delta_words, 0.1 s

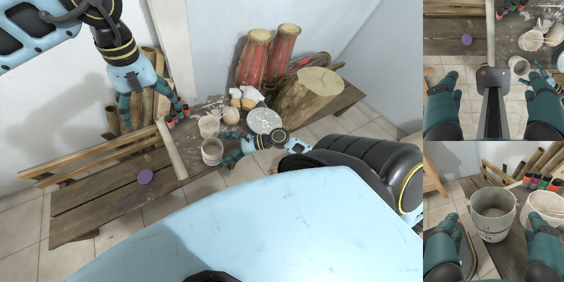R 57 558 264, -87 50 6, 7 0 100, 112, tips 19 -66 131, 19 66 131, -19 66 131, -19 -66 131. L -157 283 251, 0 100 0, 90 0 44, 112, tips 19 66 131, 19 -66 131, -19 -66 131, -19 66 131. Camera 663, 0 88 47, 100 0 0

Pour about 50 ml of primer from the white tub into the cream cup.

R left 33 down 23 away 2 tipaway 0t500500500i500500500m500500500r500500500
